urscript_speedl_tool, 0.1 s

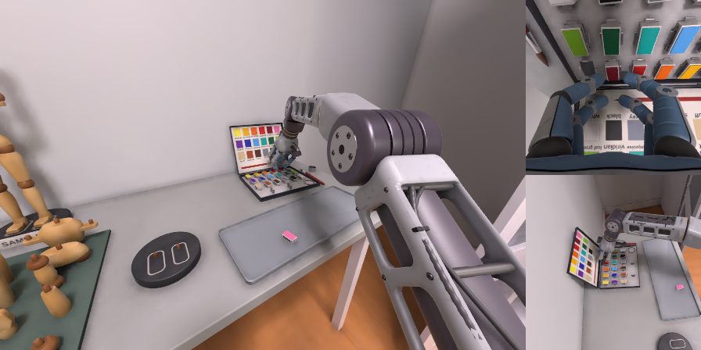R 72 261 720, -19 90 38, -89 1 -45, 26, tips 18 -20 147, 18 22 146, -18 15 144, -18 -16 144. Base. Head 18 24. Camera 303, 0 40 92, 100 0 0

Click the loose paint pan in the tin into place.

speedl(in_tool([-0.004, -0.094, -0.005, -0.33, 0.01, 0.15]), a=5)
rq_move(205)
set_thumb([0.000, 0.000, 0.000])
set_index([0.000, 0.000, 0.000])
set_middle([0.000, 0.019, 0.010])
set_ring([0.000, -0.023, 0.015])
set_base([0.000, 0.000, 0.00])
set_head([0.00, 0.00])
